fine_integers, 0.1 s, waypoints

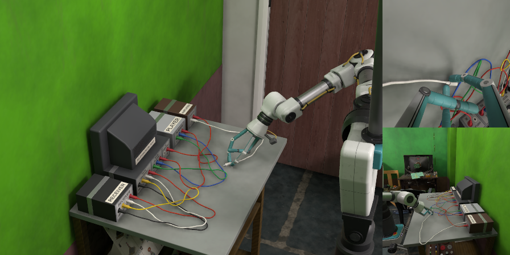R 535 -268 9, 42 45 -79, 54 57 62, 40, tips 0 53 154, 11 6 200, -12 6 199. Base. Camera -83 1517 1454, 34 -76 -56, -92 -40 -1
53490,-26794,865,10185,25697,8859,4015,0,5336,15405,1133,609,19994,-1155,640,19936,0,0,0

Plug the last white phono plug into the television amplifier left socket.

53436,-26735,907,10193,25694,8855,3362,0,5334,15402,333,209,19794,-455,240,19836,20,29,-1
